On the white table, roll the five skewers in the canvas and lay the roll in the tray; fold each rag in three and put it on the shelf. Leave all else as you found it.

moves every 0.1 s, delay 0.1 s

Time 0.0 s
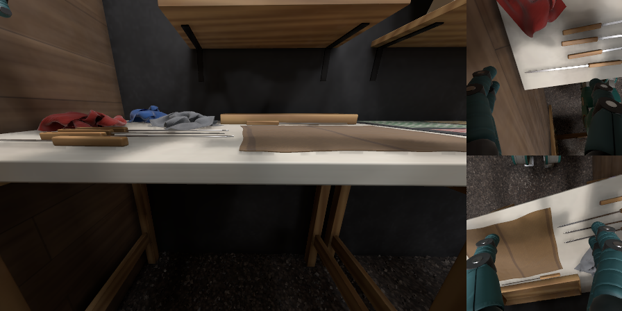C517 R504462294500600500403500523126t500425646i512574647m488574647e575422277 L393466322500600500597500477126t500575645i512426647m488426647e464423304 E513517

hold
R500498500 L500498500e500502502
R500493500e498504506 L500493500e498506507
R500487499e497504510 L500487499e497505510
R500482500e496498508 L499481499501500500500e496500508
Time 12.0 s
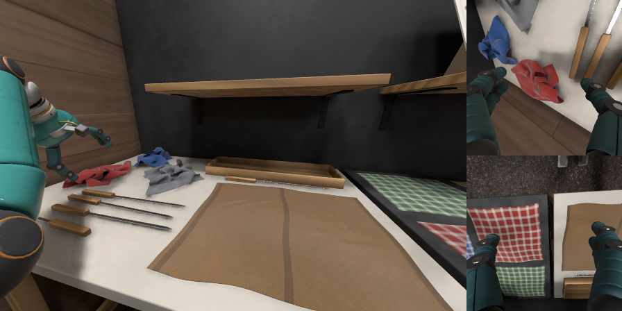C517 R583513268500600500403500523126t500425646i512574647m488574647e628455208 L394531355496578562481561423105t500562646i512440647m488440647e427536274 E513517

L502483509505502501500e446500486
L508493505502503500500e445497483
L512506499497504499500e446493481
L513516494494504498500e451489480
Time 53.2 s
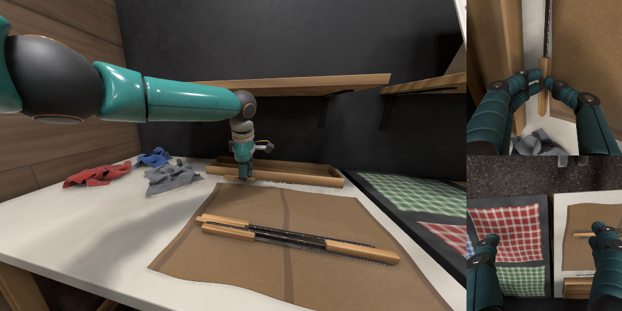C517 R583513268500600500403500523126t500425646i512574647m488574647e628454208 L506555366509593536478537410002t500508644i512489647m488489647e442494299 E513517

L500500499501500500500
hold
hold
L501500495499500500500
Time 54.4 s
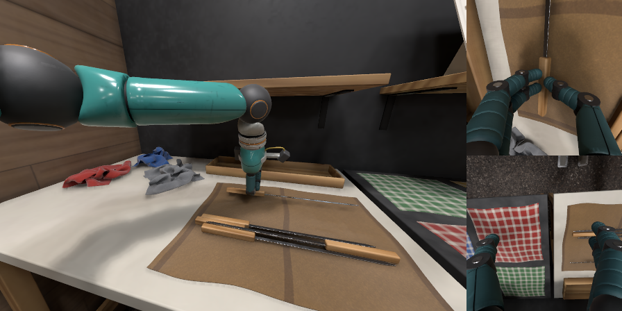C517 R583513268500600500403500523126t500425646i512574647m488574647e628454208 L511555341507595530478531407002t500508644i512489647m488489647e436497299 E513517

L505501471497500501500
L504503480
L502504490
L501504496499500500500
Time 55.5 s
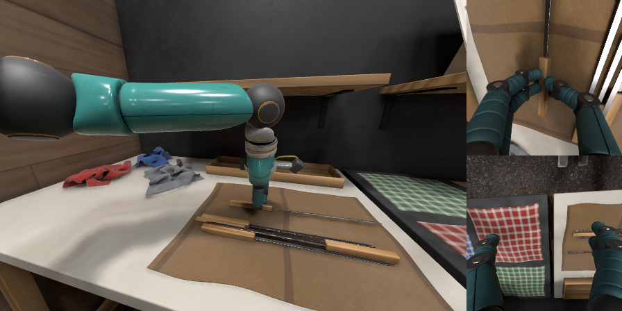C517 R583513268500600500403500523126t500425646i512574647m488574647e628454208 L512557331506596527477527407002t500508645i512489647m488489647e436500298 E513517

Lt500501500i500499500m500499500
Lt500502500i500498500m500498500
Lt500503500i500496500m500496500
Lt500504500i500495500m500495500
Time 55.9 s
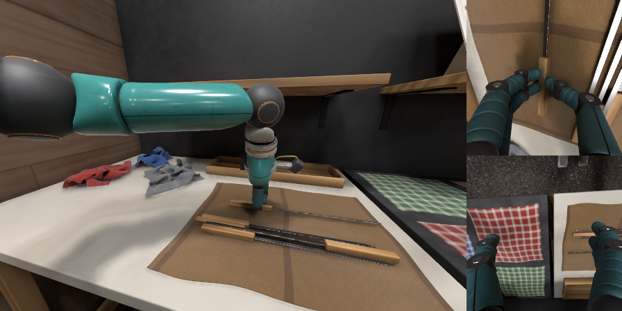C517 R583513268500600500403500523126t500425646i512574647m488574647e628454208 L512557331506596527477527407006t500510645i512487647m488487647e436500298 E513517

Lt500512501i500490500m500490500
Lt500512501i500492500
hold
hold
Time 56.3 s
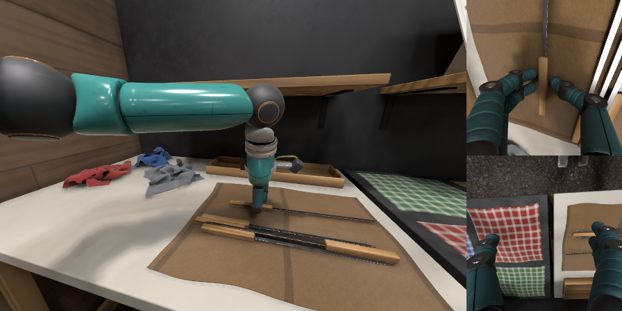C517 R583513268500600500403500523126t500425646i512574647m488574647e628454208 L512557331506596527477527407027t500522646i512479647m488478647e436500298 E513517

hold
hold
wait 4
R498501503500498500500t500508500i500492500m500492500 L500497500
R495502506500496500500t500512500i500488500m500488500 L499493499
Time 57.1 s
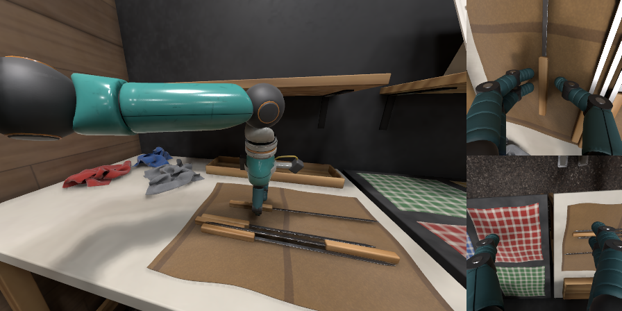C517 R583513269500600500402500522126t500427646i512572647m488572647e628455208 L512557331506596527477527407029t500523646i512478647m488478647e436499298 E513517

R491504509500493500500t500511500i500489500m500489500 L498487499
R488505512500491500500t500509499i500490499m500490499 L498483499
R486506515500489500500t500507500i500489500m500489500 L495483499
R484507517500488500500t500506500i500489500m500489500 L490486497
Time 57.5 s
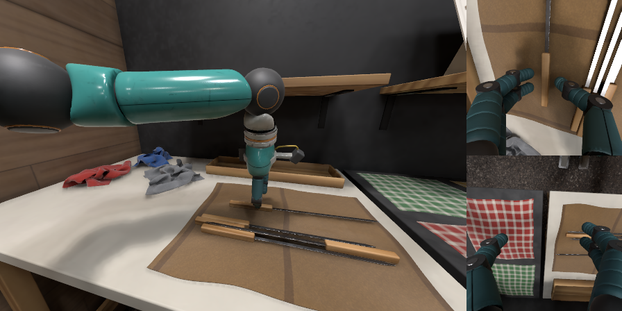C517 R578515274500600500400500509099t500440646i512557647m488557647e627457217 L511550331507596527477528407029t500523646i512478647m488478647e434497299 E513517

R482507519500486500500t500506500i500488500m500488500 L484488495498500500500
R480508521500485500500t500507500i500489500m500489500 L480491494497500501500e481493501
R478509522500484500500t500507500i500489500m500489500 L477493493497500501500e479493500
R478509522501483500500t500508500i500488500m500488500 L476494492498500501500
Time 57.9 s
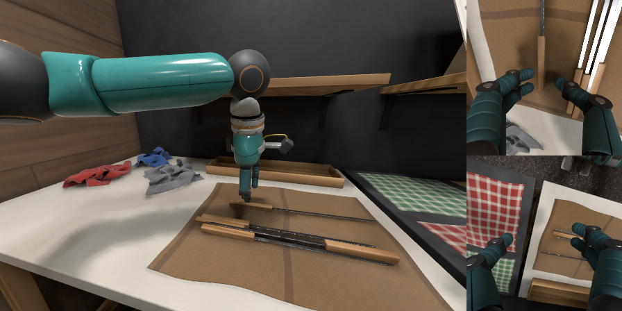C517 R569519283500600499401500486078t500448646i512543647m488543647e623462230 L503546328506597524477525406029t500523646i512478647m488478647e426494299 E513517

R478509522501483500500t500508500i500488500m500488500 L475495492497500501500
R478510522500484500500t500509500i500488500m500488500 L475495491
R478509522500484500500t500509500i500495500m500495500 L475494492497500500500
R478509523500484500500t500509500i500495500m500495500 L475494492497500501500
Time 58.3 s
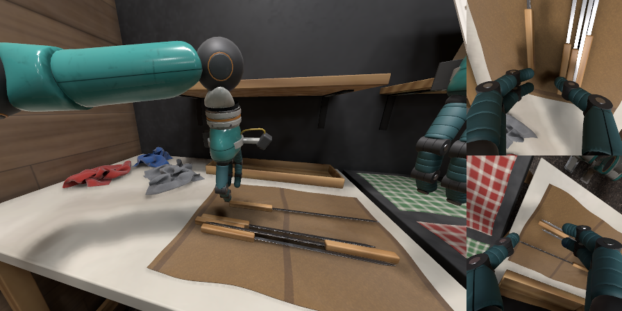C517 R559523292500600500408500461056t500458646i512531647m488531647e615467243 L492543324505598520477521405029t500523646i512478647m488478647e415493298 E513517

R478509523500484500500t500512500 L475494492497500501500
R478509523501483500500t500502499i500497499m500497499 L475494492497500501500
R478509522501483500500t500510498i500490498m500490498 L475495492497500501500
R478510522500484500500t500502500i500499500m500499500 L475494492497500501500
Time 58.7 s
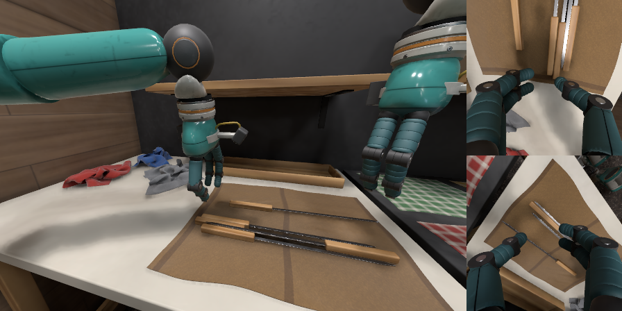C517 R550527302500600500421500439043t500466645i512527646m488527646e606470253 L481541321504599516477517404029t500523646i512478647m488478647e405491295 E513517

R478510522500484500500t500511498i500494499m500494499 L475494492
R478509522501484500500t500501501i500504501m500504501 L475494492498499501500
R478509522501484500500 L475494492497500501500
R478509522500484500500 L475495492497500501500
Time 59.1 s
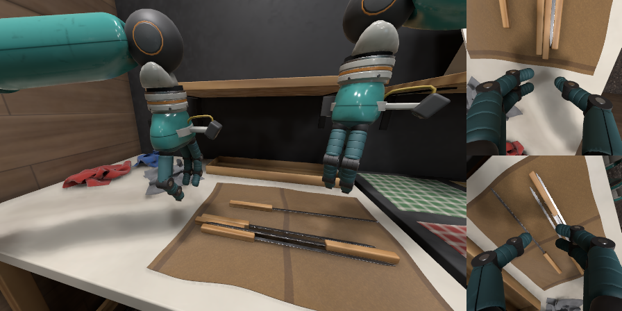C517 R538532313500600500440500420038t500471645i512527647m488527647e596474262 L468538316503599512477513404029t500523646i512478647m488478647e395488291 E513517

R478509523500483500500 L475495492497500500500
R478509522501484500500e474502514 L476494493497500500500
R483507516501488500500 L481495494498500501500
R490504510500492501500 L488497496
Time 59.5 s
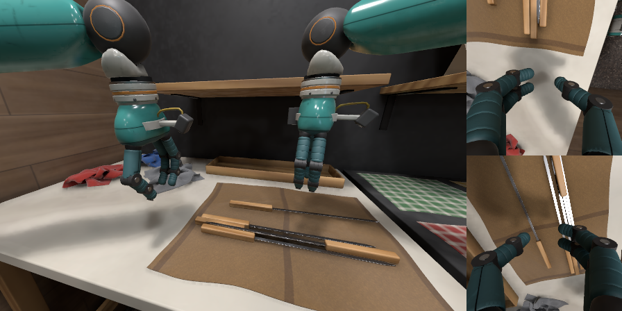C517 R530535321501600500458500409039t500471646i512528647m488528647e584475268 L459536313502600509477509403029t500523646i512478647m488478647e387485286 E513517

R496502505 L495499498499500500500
L499500500
R500500500501500500500
hold
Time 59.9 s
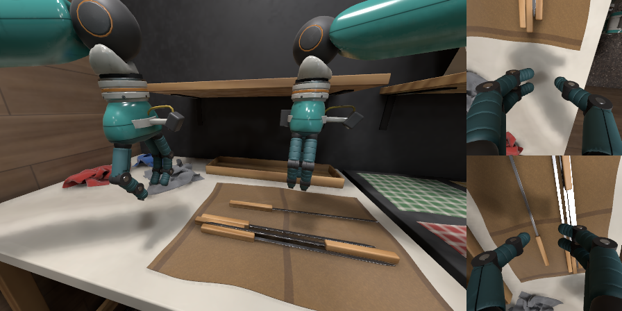C517 R529535322500600500460500408039t500471646i512528647m488528647e583476269 L458536313502600509477509403029t500523646i512478647m488478647e385484285 E513517

hold
R497504503500499500500t500501500i500499500m500499500
R492508506500497500500t500505499i500496499m500496499
R486514510500495500500t500503500i500498500m500498500
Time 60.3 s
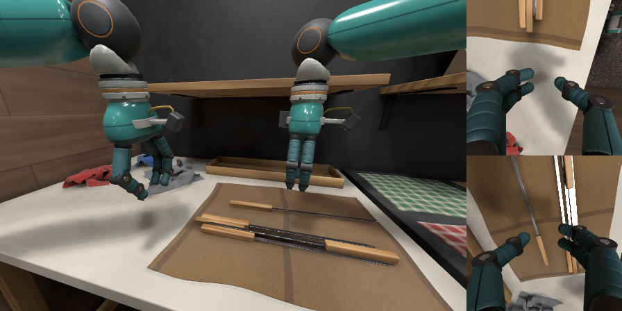C517 R528537323500600500462500407037t500472646i512527647m488527647e581477270 L458536313502600508477509403029t500523646i512478647m488478647e386484285 E513517

R481519514500493500500t500506498i500496499m500496499
R479521515500493500500t500499500i500500501m500500501
R479521515500493500500t500499500
R480520515501492500500i500501500m500501500
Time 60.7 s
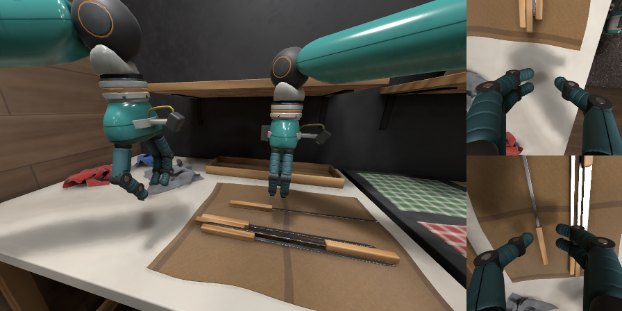C517 R518547330500600499474499404034t500474645i512525647m488525647e568481273 L458536313502600509477509403029t500523646i512478647m488478647e386484285 E513517

R482520513501493500500
R488518509500495500500
R493517505
R497514502
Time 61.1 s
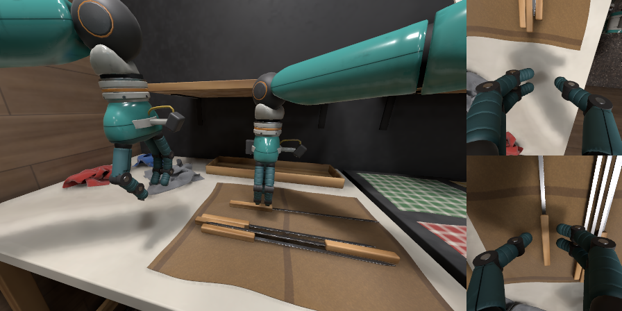C517 R513554334500600499480499402034t500474645i512525646m488525646e558486274 L458536313502600509477509403029t500523646i512478647m488478647e386484285 E513517

R499512500
R501509500
R500506500
R500504500
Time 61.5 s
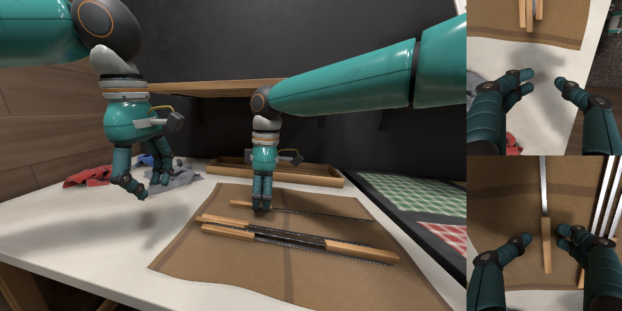C517 R513558334500600500480500402034t500474645i512525646m488525646e557488274 L458536313502600509477509403029t500523646i512478647m488478647e386484285 E513517

R500503500
hold
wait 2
Rt500504500i500496500m500496500
R499500500
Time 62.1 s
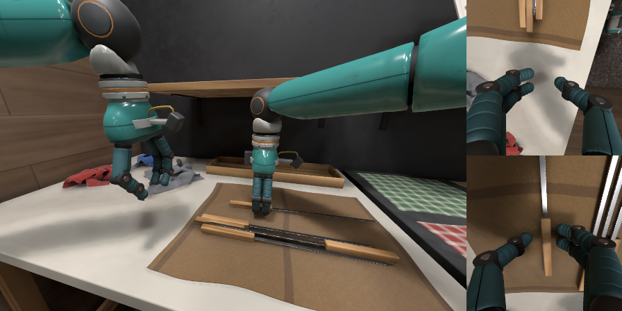C517 R513559334500600500480500402033t500475645i512525646m488525646e557489274 L458536313502600509477509403029t500523646i512478647m488478647e386484285 E513517

Rt500504500i500496500m500496500
Rt500504500i500496500m500496500
Rt500505499i500496499m500496499
Rt500502500i500498500m500498500
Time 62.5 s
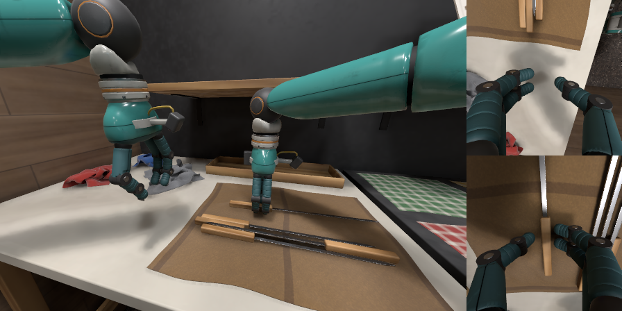C517 R513559334500600500480500402022t500480645i512520646m488520646e557489274 L458536313502600509477509403029t500523646i512478647m488478647e386484285 E513517

Rt500506498i500495499m500495499
Rt500499501i500500501m500500501
R500501500t500504499i500497499m500497499
Rt500497502i500502501m500502501
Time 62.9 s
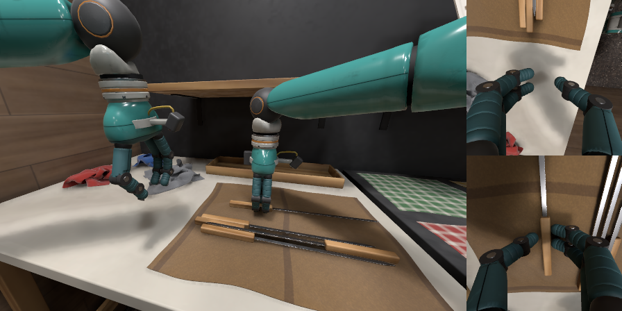C517 R513559334500600500480500402018t500483645i512517646m488517646e557489274 L458536313502600509477509403029t500523646i512478647m488478647e386484285 E513517

R499502500t500498501
R499502500
R499502500
Rt500499500
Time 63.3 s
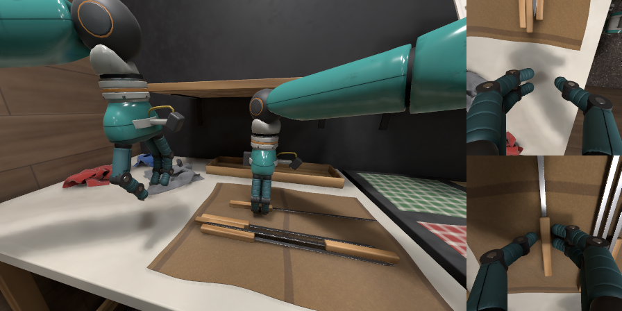C517 R513560334500600500480500402020t500481645i512518647m488518647e556489274 L458536313502600509477509403029t500523646i512478647m488478647e386484285 E513517

hold
Rt500498500
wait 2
R500500500t500504500i500495500m500495500
R500499500
R500499500i500495500m500495500
Rt500504500i500495500m500495500
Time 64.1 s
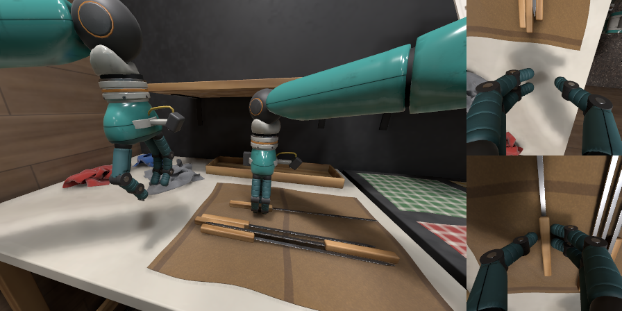C517 R513560334500600500480500402014t500484645i512515647m488515647e556489274 L458536313502600508477509403029t500523646i512478647m488478647e386484285 E513517

Rt500504500i500495500m500495500
Rt500501500i500499500m500499500
Rt500507498i500494498m500494498
Rt500513495i500490496m500489496
Rt500517492i500487494m500486494
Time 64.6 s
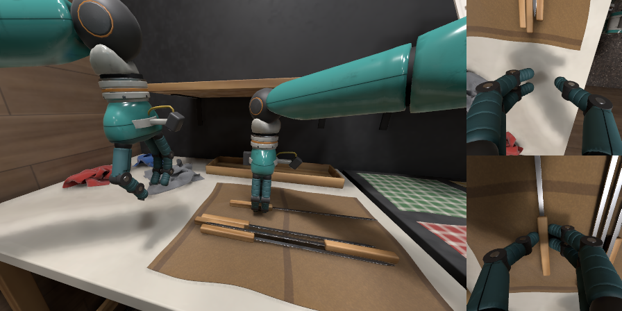C517 R513559334500600500480500402009t500486646i512512647m488512647e556489274 L458536313502600509477509403029t500523646i512478647m488478647e386484285 E513517

Rt500516493
Ri500487495
hold
hold
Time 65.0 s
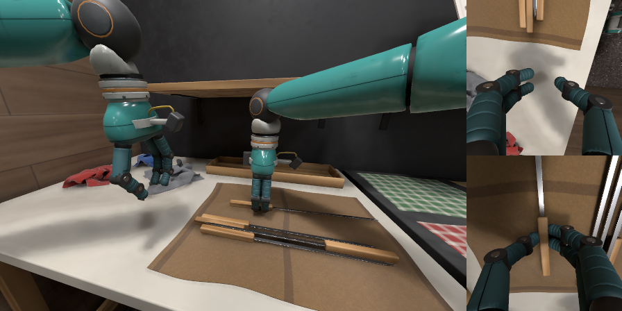C517 R513559334500600500480500402009t500486645i512512647m488512647e556489274 L458536313502600509477509403029t500523646i512478647m488478647e386484285 E513517

R500497500
R500494500
R500489500
R500487500
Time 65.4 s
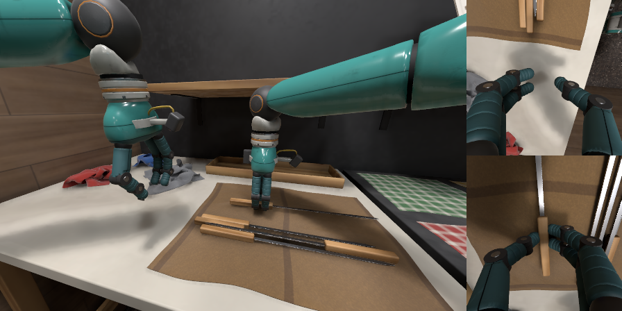C517 R513556334500600500480500402009t500486645i512512647m488512647e557488274 L458536313502600509477509403029t500523646i512478647m488478647e386484285 E513517

R501486500
R502488499500501500500e505490501
R503491499500507500500
R504494498500513500500
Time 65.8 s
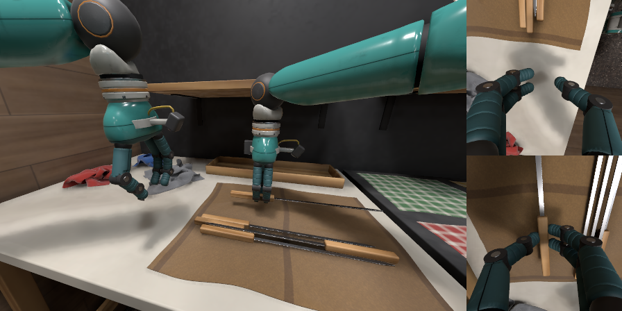C517 R514551333500600500473500404009t500486645i512512647m488512647e559484274 L458536313502600509477509403029t500523646i512478647m488478647e386484285 E513517

R505497497500517500500
R507499498500518500500
R507500498500518500500
R507500497500517500500
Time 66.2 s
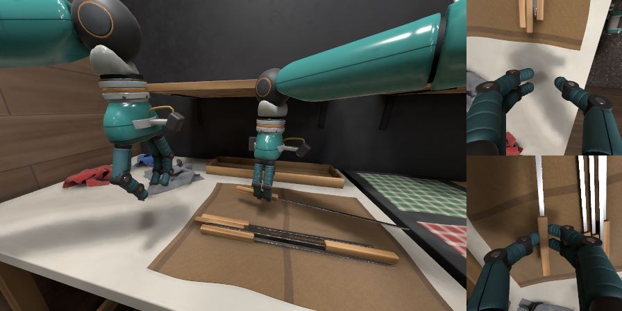C517 R516551332500600500451500413009t500486645i512512647m488512647e563484274 L458536313502600508477509403029t500523646i512478647m488478647e386484285 E513517

R507499497500517500500
R507499497500518500500
R507500498500518500500
R507500498499517500500
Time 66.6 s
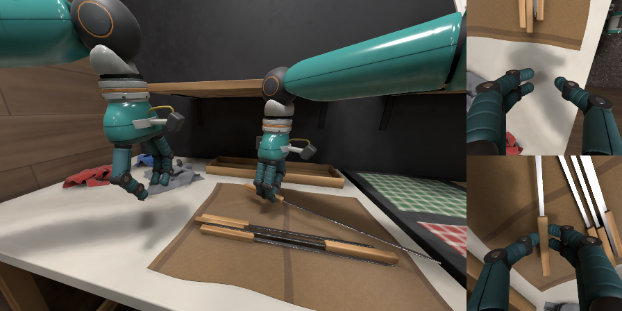C517 R519551331500600501429500429009t500486645i512512647m488512647e567485273 L458536313502600509477509403029t500523646i512478647m488478647e386484285 E513517

R507500497499517500500
R507499497500518500500e508497499
R507499497500518500500
R506499498500517500500
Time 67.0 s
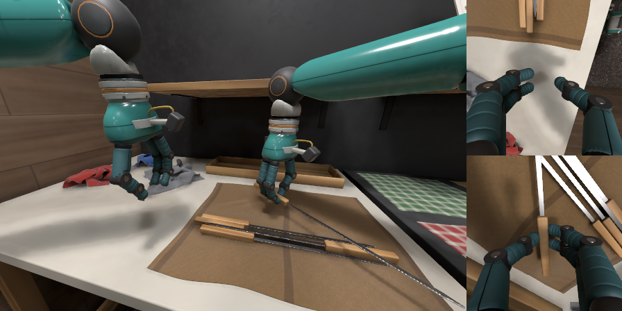C517 R522550330500600500413500451009t500486645i512512647m488512647e570484272 L458536313502600509477509403029t500523646i512478647m488478647e386484285 E513517

R507500498500517500500
R507500498500518500500
R507500497500518500500
R507500497500518500500
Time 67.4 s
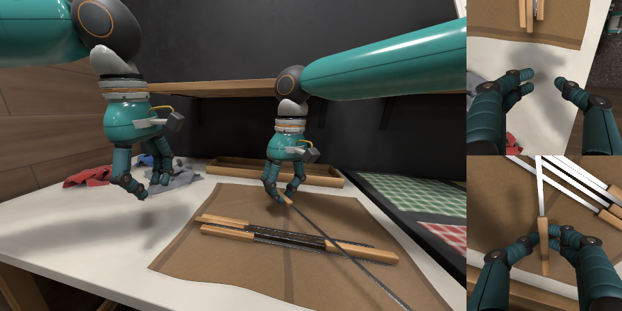C517 R526550329500600500402500479009t500486645i512512647m488512647e573485272 L458536313502600509477509403029t500523646i512478647m488478647e386484285 E513517

R507500497500518500500
R506500497500517500500
R507499497500517500500
R507499497500518500500
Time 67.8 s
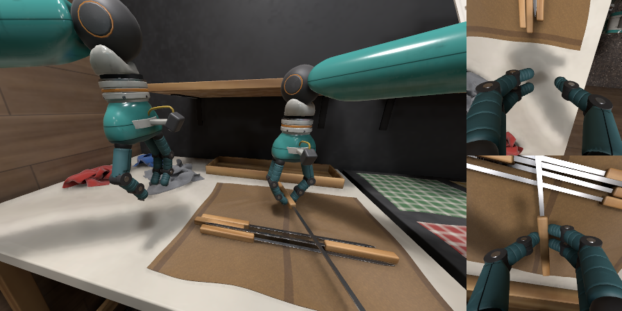C517 R529550328500600500400500507009t500486645i512512647m488512647e577485270 L458536313502600509477509403029t500523646i512478647m488478647e386484285 E513517

R507500497500517500500e507497498
R507500497500517500500
R507499495500518500500
R506500493499518500500
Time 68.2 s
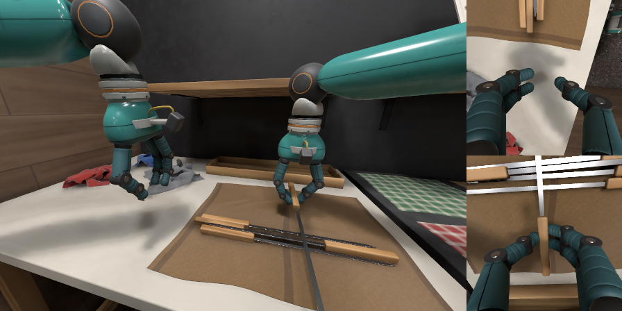C517 R531550326500600500405500530009t500486645i512512647m488512647e580485269 L458536313502600509477509403029t500523646i512478647m488478647e386484285 E513517

R506500493500517500500
R507500493500517500500
R506500493500517500500
R506500493500518500500
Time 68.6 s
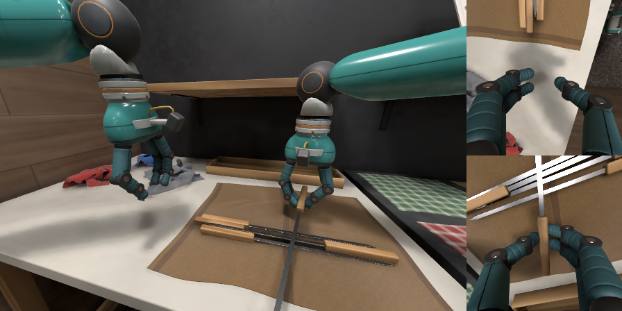C517 R534550323500600500418500557009t500486645i512512647m488512647e584486267 L458536313502600509477509403029t500523646i512478647m488478647e386484285 E513517

R506500492500518500500
R507500492500518500500
R507500493500517500500
R506500493500517500500
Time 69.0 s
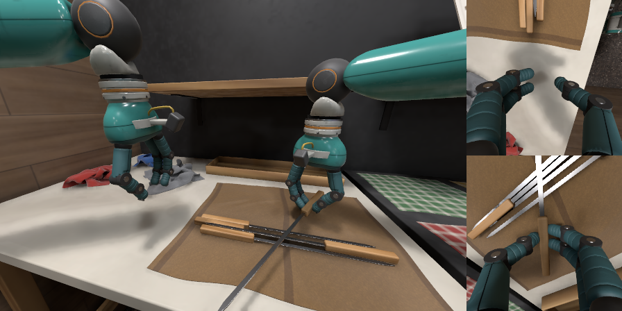C517 R537550319500600500436500577009t500486645i512512647m488512647e588486265 L458536313502600509477509403029t500523646i512478647m488478647e386484285 E513517

R506500493500518500500e509498496
R506500492499518500500
R506500492499517500500
R507500493500517500500
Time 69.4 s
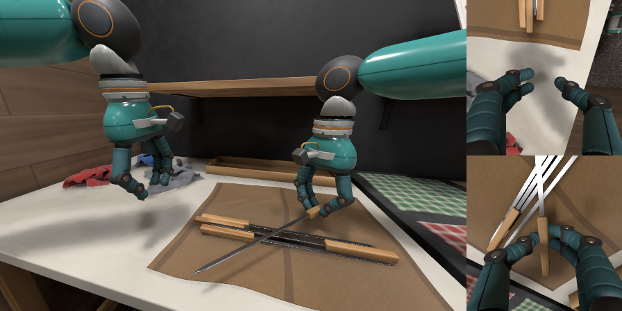C517 R540550316500600500456500590009t500486645i512512647m488512647e592486263 L458535313502600509477509403029t500523646i512478647m488478647e386484285 E513517

R507500493500518500500
R506499492500518500500
R506500492500517500500
R507500492500517500500
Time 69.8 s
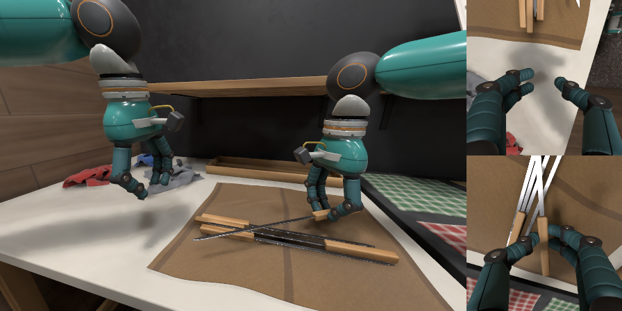C517 R543550313500600500485500599009t500486645i512512647m488512647e596487260 L458535313502600509477509403029t500523646i512478647m488478647e386484285 E513517

R507500493500518500500
R506500493500518500500
R506500493500518500500
R506500493500517500500
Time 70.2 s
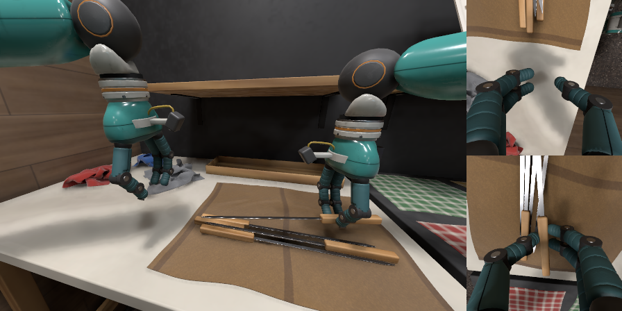C517 R546550310500600500513500599009t500486645i512512647m488512647e599488258 L458535313502600509477509403029t500523646i512478647m488478647e386484285 E513517

R505500495500512500500
R503500497500508500500e504497497
R501500498
R500500499500501500500
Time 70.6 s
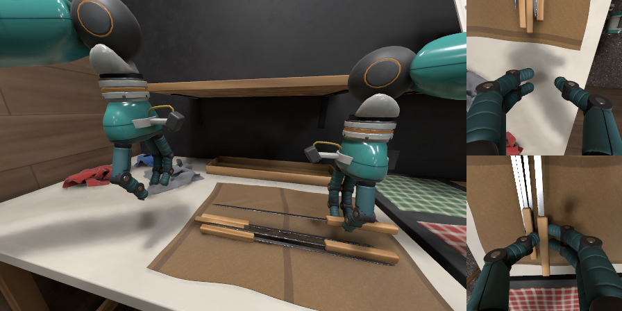C517 R547550308500600500523500597009t500486645i512512647m488512647e601487256 L458535313502600509477509403029t500523646i512478647m488478647e386484285 E513517

hold
hold
R499501500498500501500
R498503500496500501500
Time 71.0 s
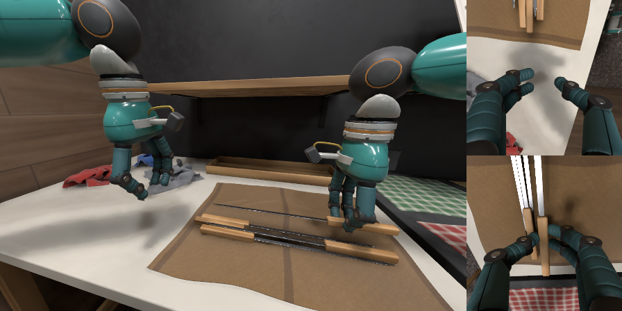C517 R547550308500600499523501597009t500486645i512512647m488512647e601488256 L458536313502600509477509403029t500523646i512478647m488478647e386484285 E513517

R497506499492500502500
R497508498490499503500
R498508498491499502500
R498507499493500502500
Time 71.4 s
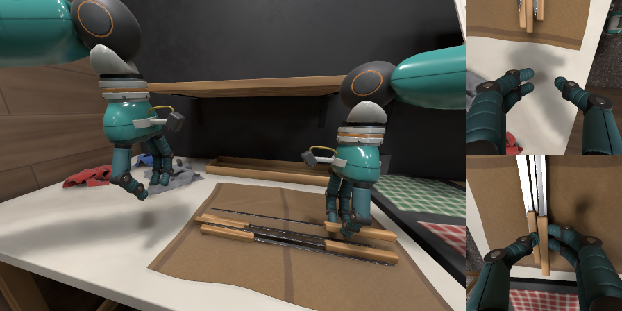C517 R546554307496599485522516596009t500486645i512512647m488512647e597490259 L458536313502600509477509403029t500523646i512478647m488478647e386484285 E513517

R499505500495500501500
R500504500497500501500
R500503500498500500500
R500502500
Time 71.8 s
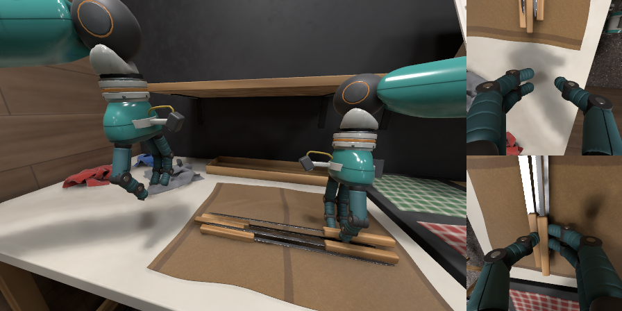C517 R546555307495598480522520595009t500486645i512512647m488512647e595491260 L458536313502600509477509403029t500523646i512478647m488478647e386484285 E513517

hold
hold
R500500500t500508497i500493497m500493497
Rt500501500i500499500m500499500
Rt500499500i500502500m500502500
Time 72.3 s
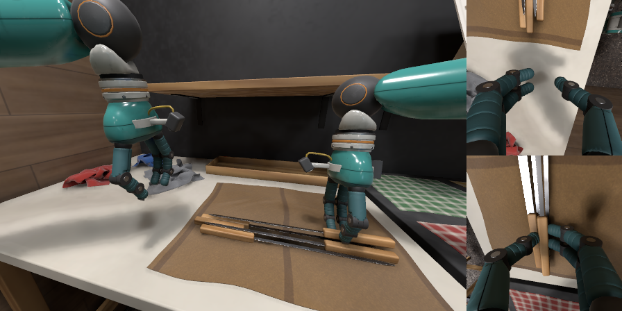C517 R545555307496598480522520595010t500485646i512512647m488512647e595491260 L458536313502600509477509403029t500523646i512478647m488478647e386484285 E513517

Rt500497500i500503500m500503500
Rt500497499i500504499m500504499
Rt500494500i500507500m500506500
Rt500496500i500506500m500505500
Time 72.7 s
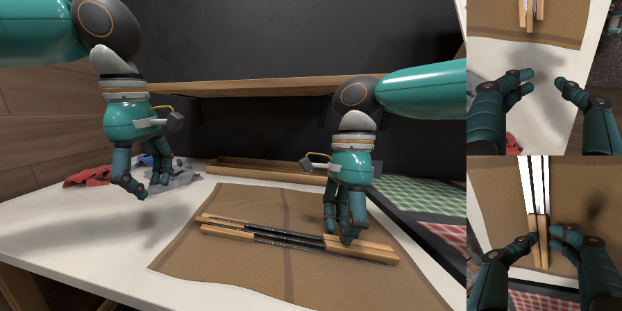C517 R545555307496598480522520595018t500481645i512516647m488517647e595491260 L458536313502600509477509403029t500523646i512478647m488478647e386484285 E513517

Ri500504500
Ri500501500
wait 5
R500497499501500500500t500492500i500508500m500508500 L501500499t500508500i500492500m500492500
R500493499502500500500t500484500i500516500m500516500 L503501497t500517500i500483500m500484500
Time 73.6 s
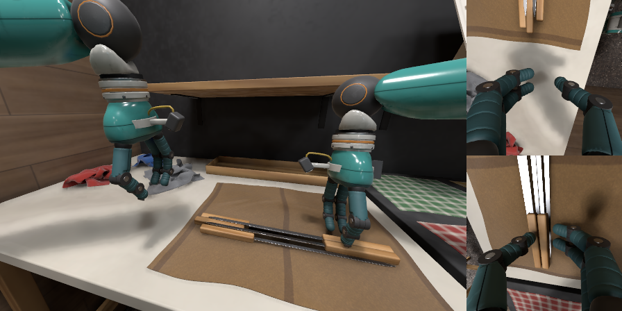C517 R545555307496598480522520595024t500479646i512520647m488520647e595491260 L458536313502600509477509403029t500523646i512478647m488477647e386484285 E513517

R500487498505500499500t500480500i500520500m500520500 L507502494t500517500i500482500m500483500
R500483496507501498500 L509503492i500488500
R499484492507501498500 L513504491e509502506
R498487487506500499500 L517506488499500500500
